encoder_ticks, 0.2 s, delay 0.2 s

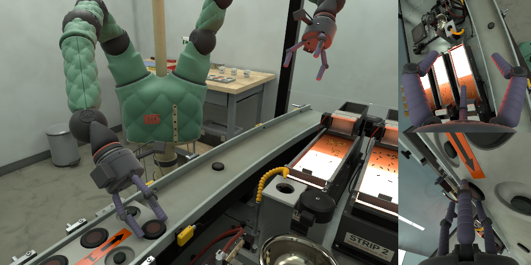R joints 1 52 40 37 62 22 -13, 806 -10 14, 61 55 -58, -43 -38 -82, 53. L joints 38 3 16 95 38 54 72, 507 409 240, 53 -47 -70, -69 -73 -3, 102. Torso joints 344. Camera 1196 27 369, -91 11 -41, 12 99 1
2055,2643,2503,2472,2752,2294,1899,53,2486,2084,2225,3127,2477,2657,2865,102,344

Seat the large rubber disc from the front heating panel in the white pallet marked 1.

2055,2643,2501,2474,2749,2294,1901,68,2486,2084,2225,3126,2477,2657,2865,102,344
